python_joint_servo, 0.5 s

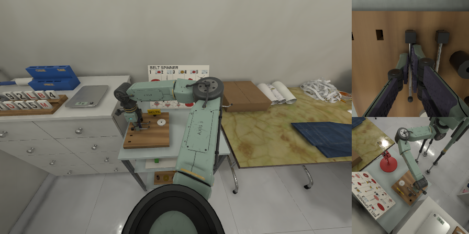R joints 27 105 -99 102 -78 78 -17, 693 200 45, 0 0 -100, 100 0 0, 4. Torso joints 575. Base. Head -3 45. Camera 237 -4 586, 70 -4 -71, -5 -100 0
arm.servo_j([0.469, 1.826, -1.736, 1.780, -1.353, 1.361, -0.304])
arm.gripper.move(0.004)
torso.move(0.575)
base.move(0.000, 0.000, 0.000)
head.move(-0.050, 0.792)

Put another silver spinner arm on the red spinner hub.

arm.servo_j([0.485, 1.869, -1.683, 1.775, -1.300, 1.404, -0.311])
arm.gripper.move(0.000)
head.move(-0.049, 0.792)
